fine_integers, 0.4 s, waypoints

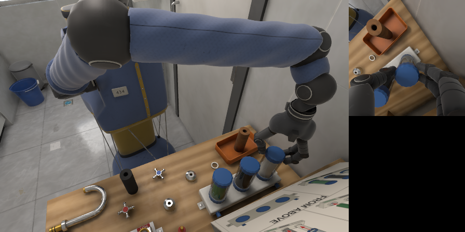R 725 290 987, -1 -1 -100, 76 66 -1, 48, tips 0 -36 176, 15 31 178, -15 37 178. Base. Camera 879 -151 1530, -62 32 -71, 49 87 -4
72540,29024,98726,-13036,-28566,141,4775,0,-3636,17644,1517,3084,17813,-1517,3693,17838,0,0,0

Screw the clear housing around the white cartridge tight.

72946,28448,101231,-13191,-28630,-189,5377,0,-3928,17665,1517,3386,17845,-1517,3973,17859,21,-18,-14
